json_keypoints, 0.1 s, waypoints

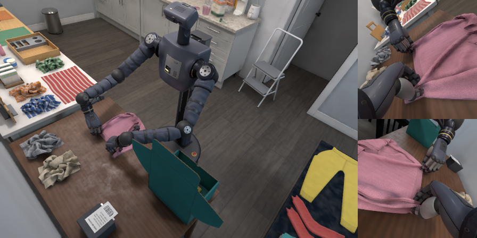R 593 -123 16, -5 1 -100, 15 99 0, 13, tips 15 31 125, 21 60 126, 4 59 125, -12 55 122, -28 63 109. L 590 62 16, -5 -1 -100, -20 98 0, 13, tips 15 -30 125, 21 -58 126, 4 -58 125, -13 -58 122, -28 -60 109. Base. Camera 958 757 1057, -56 -43 -71, -69 72 11
{"right": {"points": [599.1, -124.2, 136.1, 590.8, -139.8, 16.3, 595.6, -107.1, 16.3], "thumb": [15.1, 31.5, 125.1], "index": [20.6, 60.4, 125.7], "middle": [4.2, 58.8, 125.5], "ring": [-12.4, 54.7, 122.1], "little": [-27.6, 62.6, 109.5]}, "left": {"points": [595.2, 63.1, 136.3, 586.4, 78.0, 16.3, 593.1, 45.4, 16.4], "thumb": [14.6, -30.0, 125.0], "index": [21.2, -58.2, 126.1], "middle": [3.8, -58.2, 125.2], "ring": [-12.6, -58.4, 121.6], "little": [-27.7, -59.8, 109.2]}, "base": [0.0, 0.0, 0.000]}

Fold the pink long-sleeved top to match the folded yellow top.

{"right": {"points": [599.3, -121.4, 132.0, 591.8, -131.1, 12.1, 595.0, -109.5, 12.1], "thumb": [15.1, 38.5, 125.1], "index": [20.6, 54.4, 125.7], "middle": [4.2, 53.8, 125.5], "ring": [-12.4, 48.7, 121.1], "little": [-27.6, 56.6, 109.5]}, "left": {"points": [596.3, 60.7, 131.1, 588.2, 70.3, 11.3, 592.6, 49.3, 11.2], "thumb": [14.6, -37.0, 124.0], "index": [21.2, -51.2, 125.0], "middle": [3.8, -53.2, 125.2], "ring": [-12.6, -53.4, 121.6], "little": [-27.7, -54.8, 109.2]}}
